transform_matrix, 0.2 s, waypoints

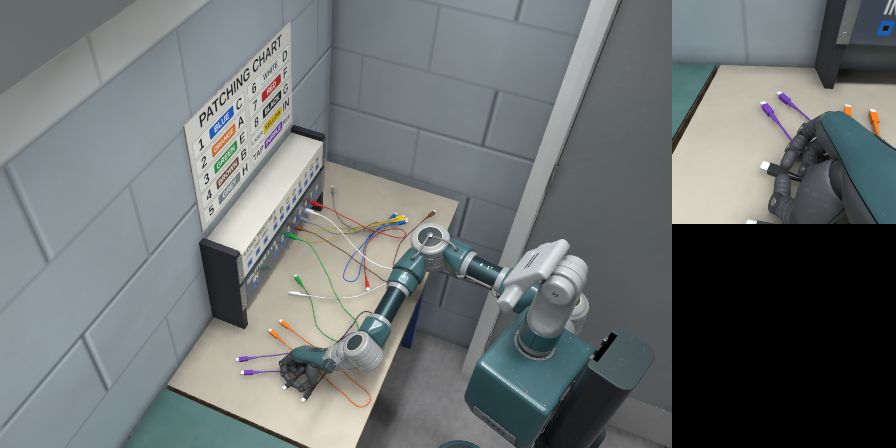R 462 290 -2, 8 55 -83, 100 0 9, 0, tips 18 36 106, 19 57 108, 6 44 68, -10 40 61, -21 39 55. Base. Camera -102 791 1345, 46 -52 -72, -72 -69 4
matrix: -0.049 0.996 0.076 0.462 0.834 -0.001 0.552 0.290 0.550 0.090 -0.831 -0.002; gripper: 0.000; thumb: 0.018 0.036 0.106; index: 0.019 0.057 0.108; middle: 0.006 0.044 0.068; ring: -0.010 0.040 0.061; little: -0.021 0.039 0.055
base: 0.000 0.000 0.000

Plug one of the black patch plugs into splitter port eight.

matrix: -0.049 0.996 0.076 0.462 0.834 -0.001 0.552 0.290 0.549 0.090 -0.831 -0.003; thumb: 0.018 0.039 0.105; index: 0.020 0.054 0.106; middle: 0.006 0.044 0.066; ring: -0.010 0.040 0.059; little: -0.021 0.040 0.053
